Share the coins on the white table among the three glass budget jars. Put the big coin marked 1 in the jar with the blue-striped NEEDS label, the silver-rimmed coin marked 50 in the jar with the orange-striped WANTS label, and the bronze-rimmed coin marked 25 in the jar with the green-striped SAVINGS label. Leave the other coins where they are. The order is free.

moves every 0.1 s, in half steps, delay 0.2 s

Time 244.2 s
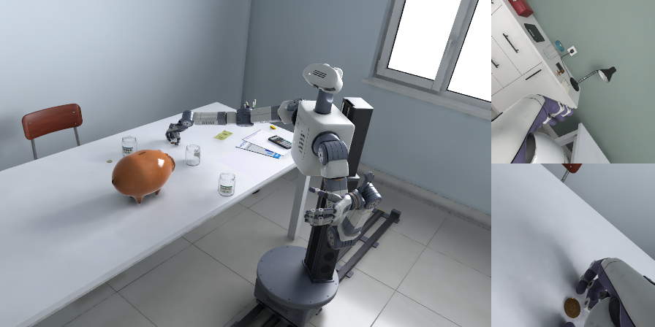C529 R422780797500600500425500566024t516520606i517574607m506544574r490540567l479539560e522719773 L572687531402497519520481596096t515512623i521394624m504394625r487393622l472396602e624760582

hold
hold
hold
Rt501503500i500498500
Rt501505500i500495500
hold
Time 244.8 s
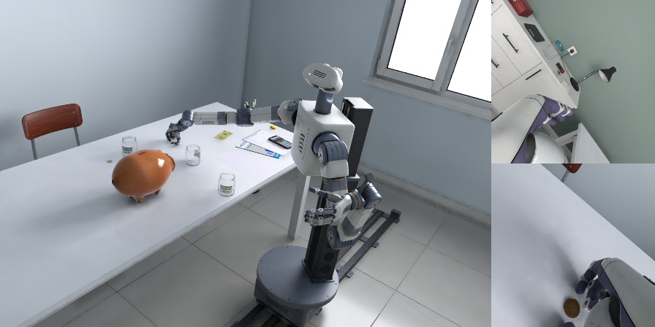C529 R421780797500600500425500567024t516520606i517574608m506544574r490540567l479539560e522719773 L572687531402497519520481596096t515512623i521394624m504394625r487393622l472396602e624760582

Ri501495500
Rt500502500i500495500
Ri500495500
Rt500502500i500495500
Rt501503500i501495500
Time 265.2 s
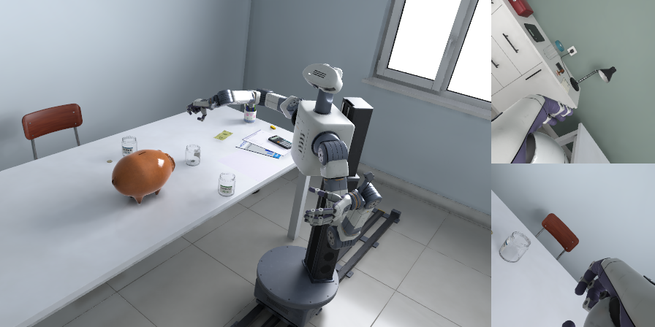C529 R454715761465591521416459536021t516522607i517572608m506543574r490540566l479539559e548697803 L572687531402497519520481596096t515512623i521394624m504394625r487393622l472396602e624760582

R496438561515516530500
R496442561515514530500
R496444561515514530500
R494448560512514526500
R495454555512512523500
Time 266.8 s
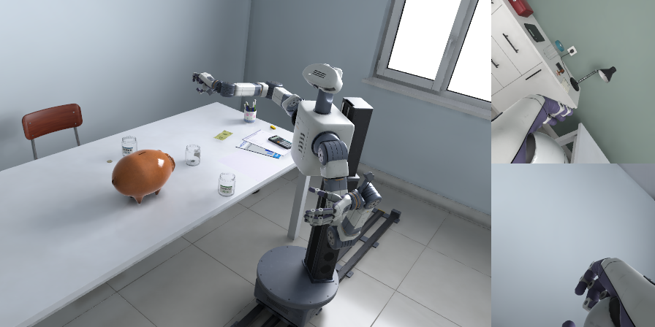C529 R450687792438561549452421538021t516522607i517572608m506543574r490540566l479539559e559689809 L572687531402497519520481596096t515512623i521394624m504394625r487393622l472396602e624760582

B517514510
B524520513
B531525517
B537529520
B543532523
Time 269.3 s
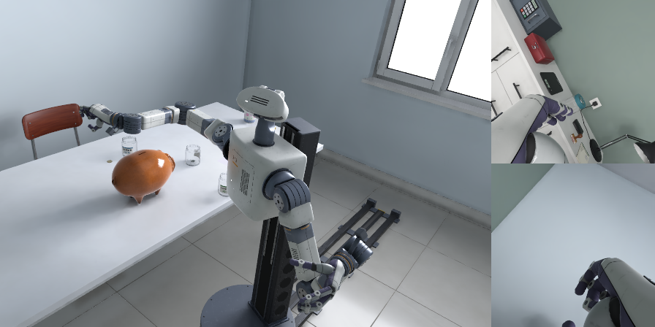C529 R352687647426561527442421520021t516522607i517572608m506543574r490540566l479539559e448689698 L552687441401497486487481597096t515512623i521394624m504394625r487393622l472396602e585760505

hold
hold
hold
hold
hold
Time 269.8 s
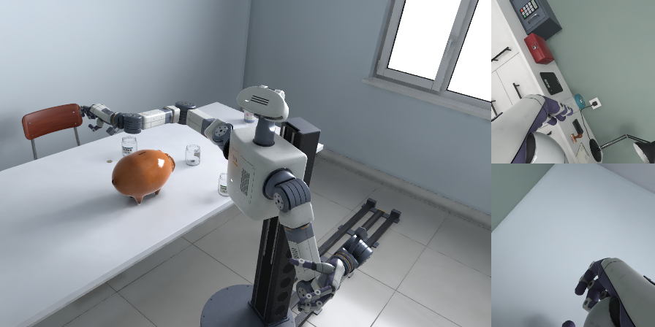C529 R352687647426561526442421520021t516522607i517572608m506543574r490540566l479539559e448689698 L552687440401497486487481597096t515512623i521394624m504394625r487393622l472396602e584760505

R500502500 L500502500
R500510500e500512500 L500510500e500512500
R500528500e500528500 L500526500e501528498
R500544500e500542500 L500542500e499542502
R500552500e502544501 L500552500e495548509
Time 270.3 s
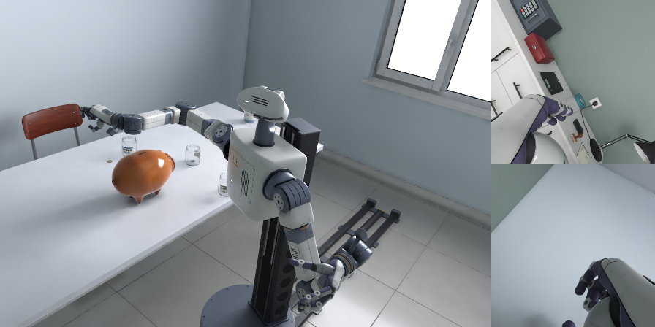C529 R352690647426561526442421520021t516522607i517572608m506543574r490540566l479539559e448691698 L552690441401497486487481597096t515512623i521394624m504394625r487393622l472396602e584763506

R500550500e500542500 L500550500e495546509
R500544500e500540500 L500546500e498544503
R500538500e500540500 L500540500e501540498
R500530500e498540499 L500532500e506536490
R500516500e498528499 L500514500e508522486
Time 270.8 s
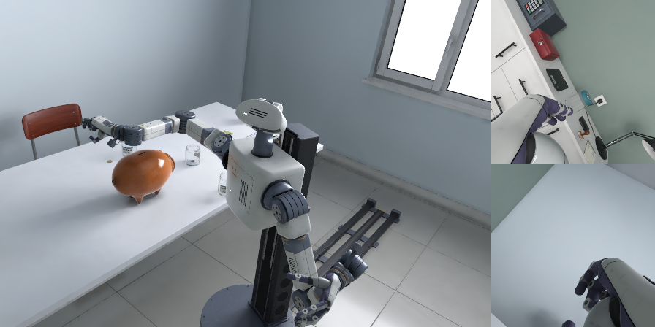C529 R351701647426561526442421520021t516522607i517572608m506543574r490540566l479539559e448701698 L552702441401497486487481597096t515512623i521394624m504394625r487393622l472396602e583772507

hold
hold
hold
hold
R491510511498500496500
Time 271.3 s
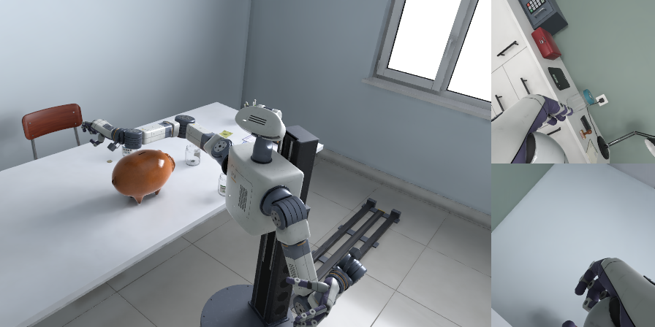C529 R352704647426561526442421520021t516522607i517572608m506543574r490540566l479539559e448706698 L552704441401497486487481597096t515512623i521394624m504394625r487393622l472396602e585777505

R482520522495502492500
R470532538494504487500
R461542549491504480500
R456552562488506474500
R454560573485508470500
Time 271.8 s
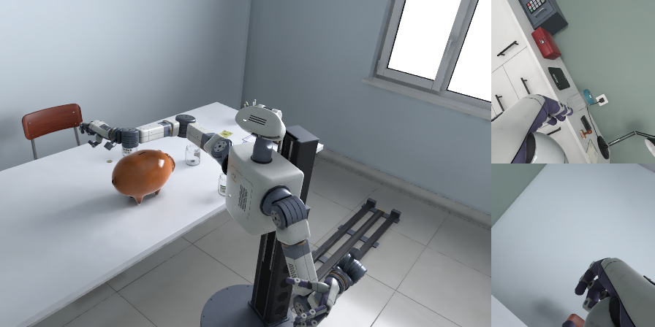C529 R346711654432569525435428525021t516522607i517572608m506543574r490540566l479539559e449706699 L552704440401497486487481597096t515512623i521394624m504394625r487393622l472396602e585777505

R459564580485508467500
R467566583484508469500
R474566585484508469500
R482566587484510469500
R490566587484510472500
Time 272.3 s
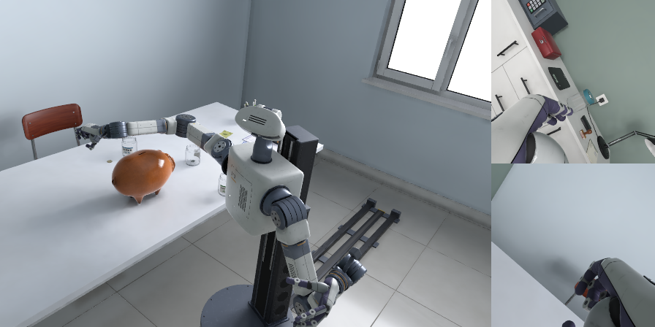C529 R337729675457589517420454539021t516522607i517572608m506543574r490540566l479539559e449706699 L552704440401497486487481597096t515512623i521394624m504394625r487393622l472396602e585777505

R496568588487508476500
R505568589488508477500
R512566589488510477500
R518566586489510479500
R524568584491508483500
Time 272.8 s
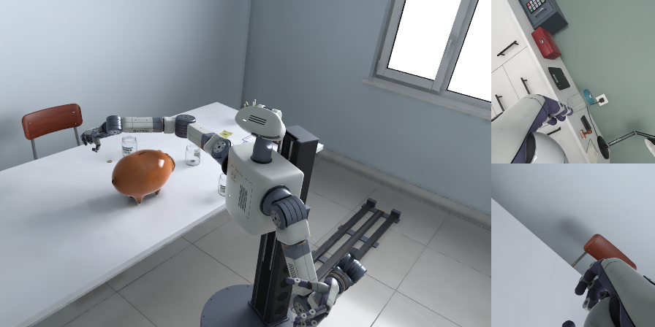C529 R337747698481598508416479550021t516522607i517572608m506543574r490540566l479539559e449706699 L552704441401497486487481597096t515512623i521394624m504394625r487393622l472396602e585777505

R528566585493508484500
R530566581495508485500
R530564570496508488500
R529560560496508491500
R523552547498506492500
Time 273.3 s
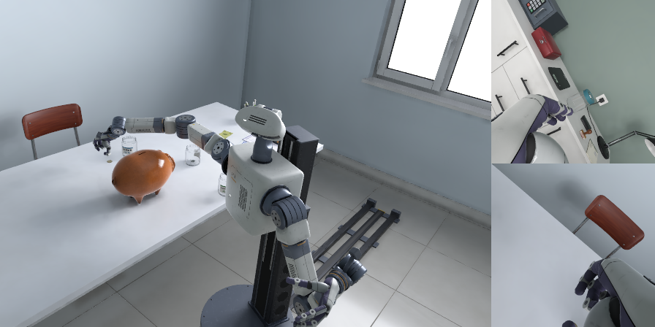C529 R345765719495600502418495557021t516522607i517572608m506543574r490540566l479539559e450707700 L552704441401497486487481597096t515512623i521394624m504394625r487393622l472396602e585777505

R519544535497504493500
R513536522
R507528511
R503516502
hold
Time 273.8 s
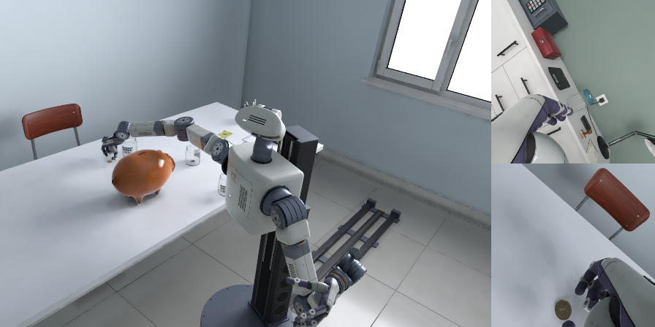C529 R350776728500600500420500560021t516522607i517572608m506543574r490540566l479539559e450710699 L552704441401497486487481597096t515512623i521394624m504394625r487393622l472396602e585777505

hold
R500500500
R497504498
R494508499
R495510497
R497510498
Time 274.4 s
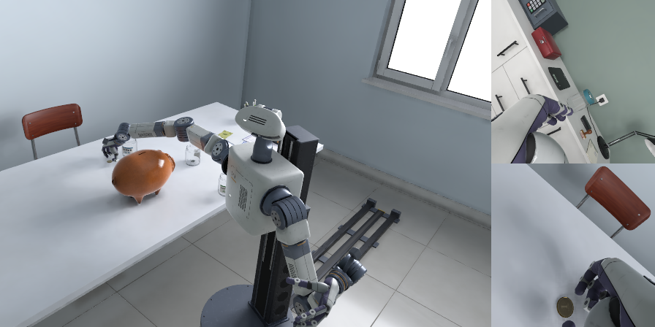C529 R350777727500600500420500560021t516522607i517572608m506543574r490540566l479539559e449711698 L552704441401497486487481597096t515512623i521394624m504394625r487393622l472396602e585777505

R498510499501500498500
R498512499
R500512500
R499512502
R500500500
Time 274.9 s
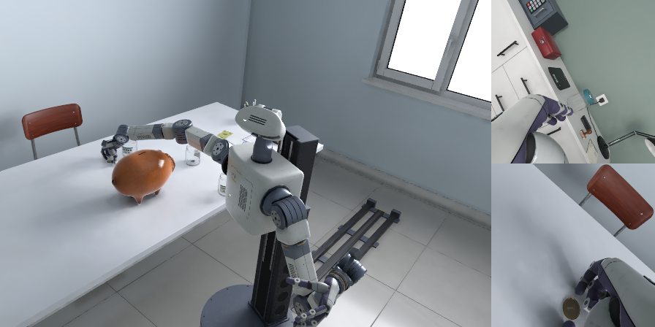C529 R349780727500600500420500560021t516522607i517572608m506543574r490540566l479539559e448713697 L552704440401497486487481597096t515512623i521394624m504394625r487393622l472396602e585777505

hold
hold
hold
hold
hold
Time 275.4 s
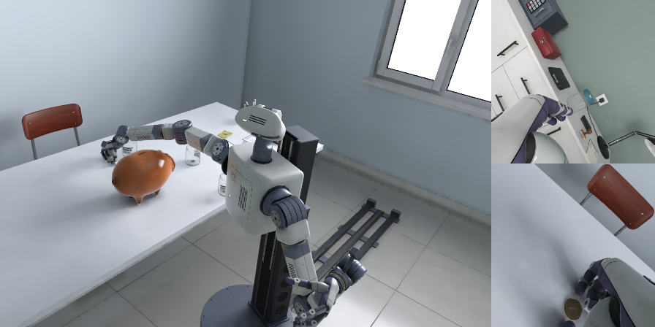C529 R349780727500600500420500560021t516521607i517572608m506543574r490540566l479539559e448713697 L552704441401497486487481597096t515512623i521394624m504394625r487393622l472396602e584777505

Rt501505499i501495500
R501500503
Rt501505500i501495500
R500500500i500495500
Ri500495500
Rt500501500i500495500
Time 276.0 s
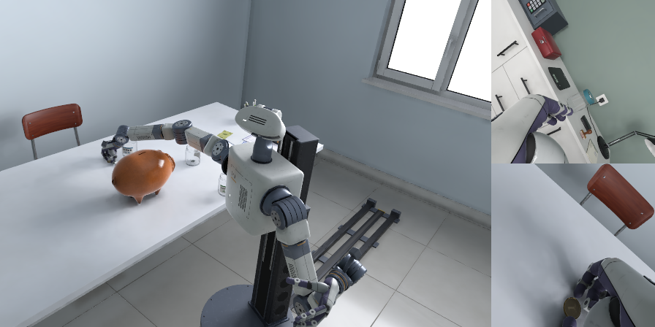C529 R349780727500600500420500560013t517527607i518566608m506543574r490540566l479539559e448713697 L552704441401497486487481597096t515512623i521394624m504394625r487393622l472396602e585777505

Rt499498500i500499500
Rt500502499i501498499m500500499r500500499
R500502500t500505498i501496498m500500497r500500497l501500497
Rt501506498i501494498
R500502500m500500497r500500497
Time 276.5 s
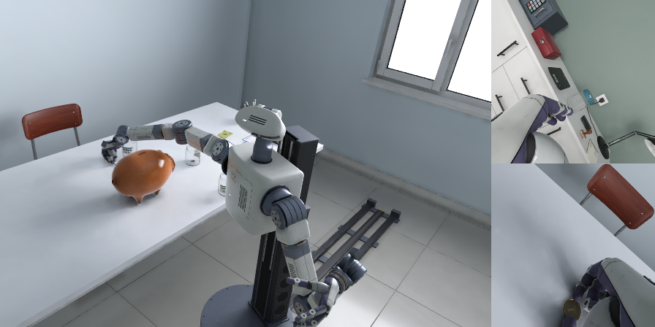C529 R349780727500600500420500560012t517527607i518564608m506543573r490540565l479539559e448713697 L552704441401497486487481597096t515512623i521394624m504394625r487393622l472396602e585777505

Ri501493497m500500497r500500497l501500498
R500504500m500500497l500500498
Rt500505497m500500497r500500497l500500498
Rm500500497r500500497l500500498
hold
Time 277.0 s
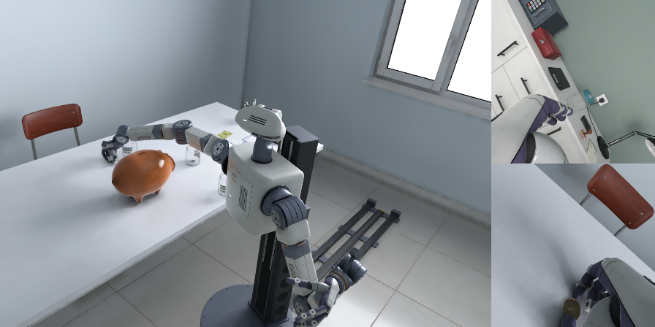C529 R349780727500600500420500560012t518527607i518564608m506543568r490540561l479539555e448713697 L552704440401497486487481597096t515512623i521394624m504394625r487393622l472396602e585777505

Rm500500497r500501497l500501498
hold
hold
R500488500m500501498r499501499l500501499
R499470502500502500500
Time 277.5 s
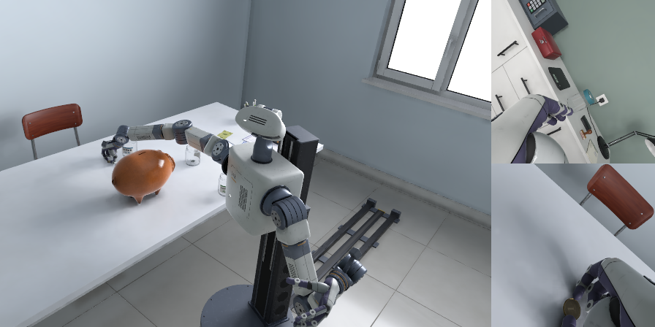C529 R349780727500600500420500560012t518527607i518564608m506544565r491541557l479540552e448713697 L552704440401497486487481597096t515512623i521394624m504394625r487393622l472396602e584777505

R496448502504504505500
R496436500507508511500t499505498m500501499r500502499l500501499
R493432503513514517500
R490438505518520520500
R490444508520524521500
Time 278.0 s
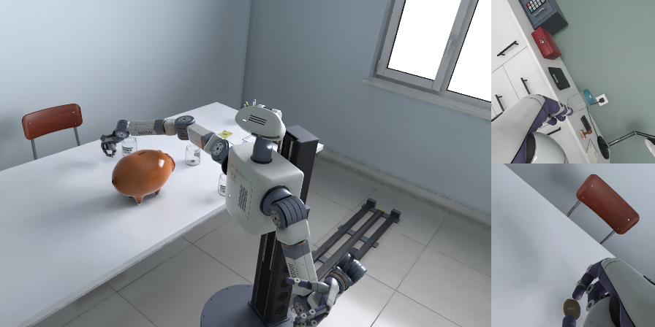C529 R348767728493600506424491565013t517527607i518564608m506545563r490543556l478542551e451706700 L552704440401497486487481597096t515512623i521394624m504394625r487393622l472396602e584777505

R493450512519526519500
R501456522517528515500
R509462528514532511500
R521466536509536505500
R532474540500536500500
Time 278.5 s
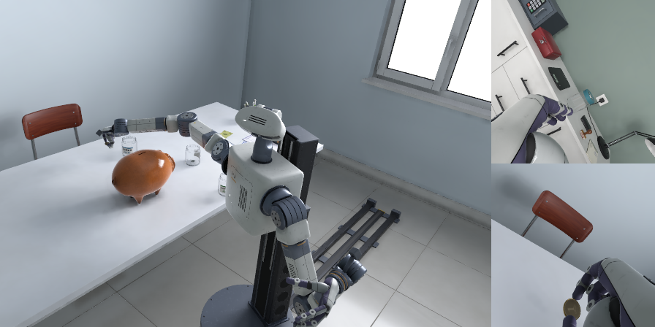C529 R346755732482595524443470576013t517527607i518564608m506545562r490543556l478542551e452704701 L552704440401497486487481597096t515512623i521394624m504394625r487393622l472396602e585777505

R541480544492534498500
R549488546485532493500
R553496544479530492500
R551502540476526490500
R546508537475522492500
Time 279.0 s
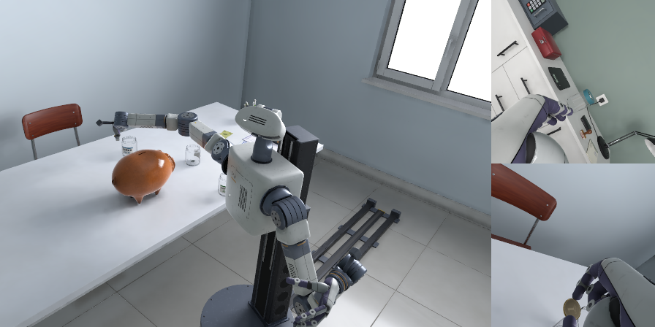C529 R358749744493598521471478593013t517527607i518564608m506545562r490543556l478542551e452703701 L552704441401497486487481597096t515512623i521394624m504394625r487393622l472396602e585777505

R541514529475518494500
R532516524481514496500
R525518517486512496500
R515522509489506498500
R509522505496502500500
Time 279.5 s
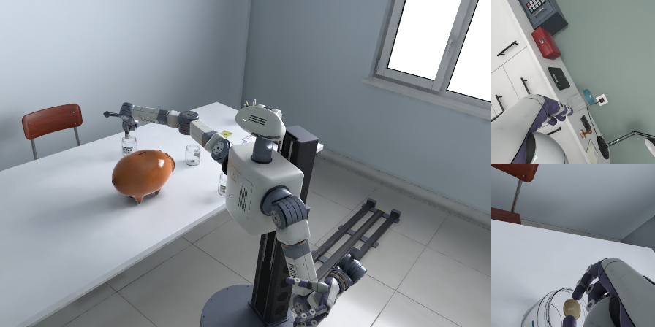C529 R368752751499600503485497599013t517527607i518564608m506545562r490543556l478542551e453703702 L552704441401497486487481597096t515512623i521394624m504394625r487393622l472396602e585777505

R505514503
hold
hold
hold
R500502500t500503499i500496499
R498504499t499500500i500499500
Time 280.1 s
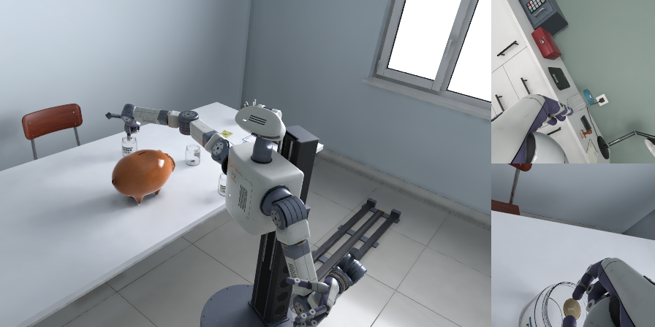C529 R370756752500600500487500599013t517527607i518564608m506545562r490543556l478542551e453703702 L552704440401497486487481597096t515512623i521394624m504394625r487393622l472396602e585777505

Rt500498500i500502500
Rt500495500i500505500
Rt500496500i500506500m500500501r500499501l500500501
Rt500498499m500499505r500498504l500498504
Rt500501499i499501499m500498507l500499503
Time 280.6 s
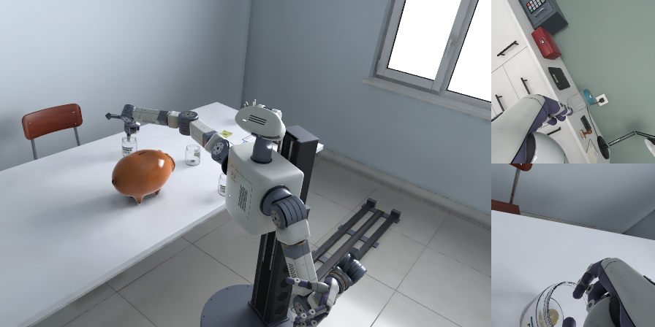C529 R370757752500600500487500599019t517523607i518568609m506545563r490543556l478542551e453703702 L552704440401497486487481597096t515512623i521394624m504394625r487393622l472396602e585777505

Rm500498508r500498506l500499504
Rm500500506r500500504
Rt500499500i500501500m500500504r500500504l501498504
R502490501t498489504i498513505m500500503r500500502
R500476500t498485512i498520516r500500502l501499503
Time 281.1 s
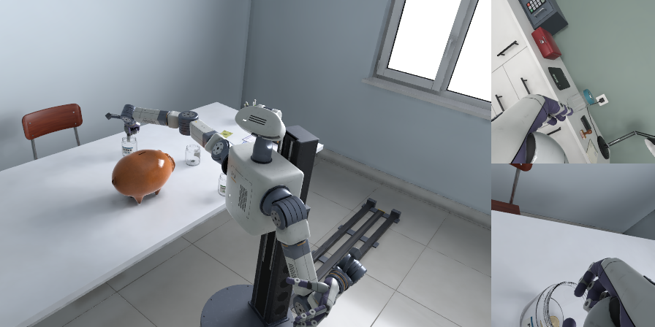C529 R370757752500600500487500599017t517524606i517569608m506543572r490541563l478540556e453703702 L552704441401497486487481597096t515512623i521394624m504394625r487393622l472396602e585777505

R499456495506500501500t498482516r500500502
R498438485515498502500i500508509
R495424474523496505500r500499501
R494418464531496507500t500499501
R492418455535496507500
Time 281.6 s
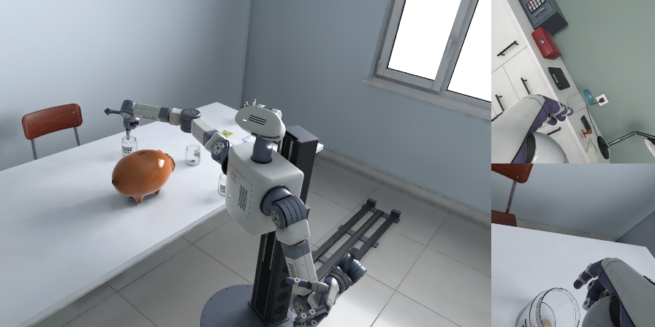C529 R369746750499600508486492599047t515504623i515590624m506543574r490541566l479539559e455700703 L552704441401497486487481597096t515512623i521394624m504394625r487393622l472396602e585777505

R489422449538494507500
R488430446538494507500
R488438446535494507500
R487442443535494507500
R487450443536494506500
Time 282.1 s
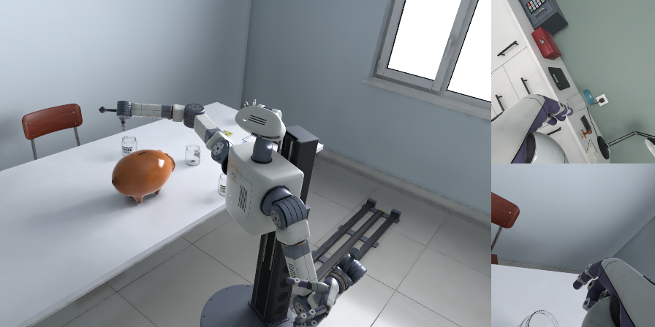C529 R366723737490590542483457588047t515504623i515589624m506543574r490540566l479539559e458694705 L552704440401497486487481597096t515512623i521394624m504394625r487393622l472396602e584777505

R486458445534496506500
R487466448531496507500
R488472453527496505500
R492476460523498505500
R493482465517498503500
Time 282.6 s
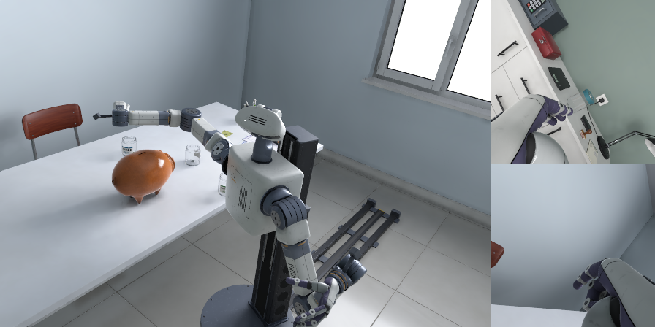C529 R363711724483573566483432571047t515504623i515589624m506543574r490540566l479539559e454700702 L552704440401497486487481597096t515512623i521394624m504394625r487393622l472396602e585777505

R493488473512498503500
R496492484
R497498493503500499500
hold
hold
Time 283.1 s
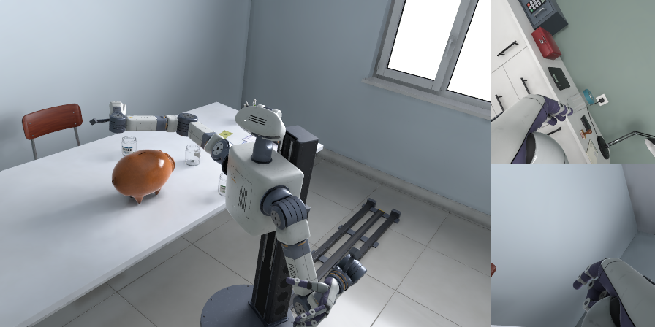C529 R361707718480566573483425564047t515504623i515589624m506543574r490540566l479539559e451705700 L552704440401497486487481597096t515512623i521394624m504394625r487393622l472396602e585777505

hold
hold
hold
hold
hold
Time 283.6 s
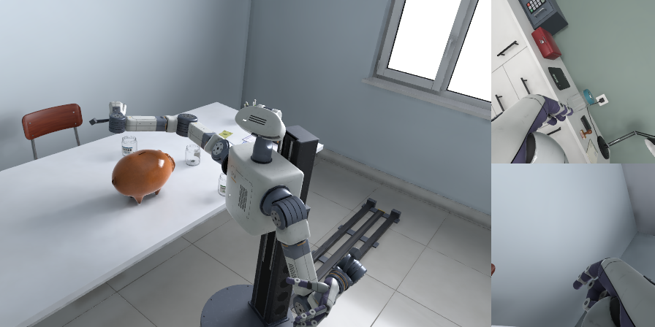C529 R361707718481566573483425563047t515504623i515589624m506543574r490540566l479539559e451705700 L552704440401497486487481597096t515512623i521394624m504394625r487393622l472396602e585777505

hold
hold
hold
hold
hold
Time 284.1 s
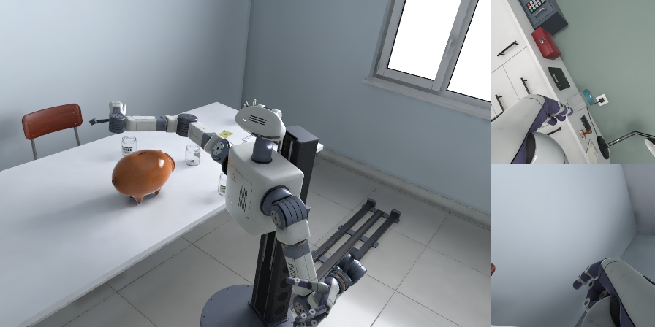C529 R361708718481566573483425563047t515504623i515589624m506543574r490540566l479539559e451705700 L552704441401497486487481597096t515512623i521394624m504394625r487393622l472396602e585777505

done
